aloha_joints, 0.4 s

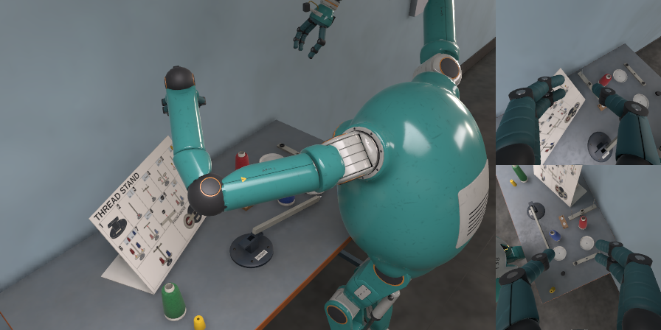R joints 141 83 -107 106 136 -62 64, 453 -155 481, 21 50 -84, 93 -37 1, 61, tips 0 -45 146, 12 33 147, -12 33 147. L joints 58 81 -15 104 -85 73 -90, 542 300 433, 57 -41 -71, -59 -81 0, 40, tips 0 29 145, 12 -28 147, -12 -27 146. Torso joints 471. Base. Camera -401 975 1088, 57 -55 -61, -73 -69 -5
[1.010, 1.411, -0.262, 1.811, -1.492, 1.278, -1.563, 0.32, 0.000, 0.029, 0.145, 0.012, -0.028, 0.147, -0.012, -0.027, 0.146, 2.460, 1.442, -1.870, 1.850, 2.373, -1.086, 1.124, 0.48, 0.000, -0.045, 0.146, 0.012, 0.033, 0.147, -0.012, 0.033, 0.147, 0.471, 0.000, 0.000, 0.000]

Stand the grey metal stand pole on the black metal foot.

[1.010, 1.412, -0.260, 1.811, -1.490, 1.278, -1.563, 0.32, 0.000, 0.029, 0.145, 0.012, -0.028, 0.147, -0.012, -0.027, 0.146, 2.415, 1.235, -1.777, 1.768, 2.513, -1.241, 0.752, 0.32, 0.000, -0.032, 0.145, 0.012, 0.027, 0.147, -0.012, 0.027, 0.147, 0.471, 0.000, 0.000, 0.000]
